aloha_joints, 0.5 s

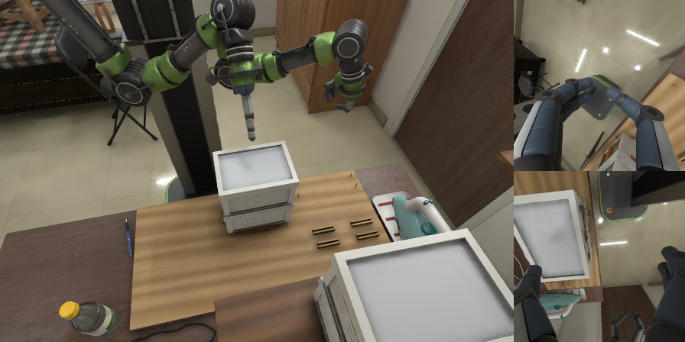R joints -73 17 113 -40 -111 -127, 274 200 346, -2 2 -100, -100 0 2, 126, tips 0 -90 136, 12 89 137, -12 89 137. L joints 59 -9 130 0 -103 139, 184 501 262, -48 2 -88, 82 37 -44, 20, tips 0 19 145, 12 -18 146, -12 -18 146. Torso joints 744. Base. Camera 830 123 842, -59 11 -80, 20 98 -1
[1.023, -0.162, 2.262, 0.007, -1.796, 2.428, 0.15, 0.000, 0.019, 0.145, 0.012, -0.018, 0.146, -0.012, -0.018, 0.146, -1.276, 0.302, 1.970, -0.693, -1.930, -2.224, 1.00, 0.000, -0.090, 0.136, 0.012, 0.089, 0.137, -0.012, 0.089, 0.137, 0.744, 0.000, 0.000, 0.000]

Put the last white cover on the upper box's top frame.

done
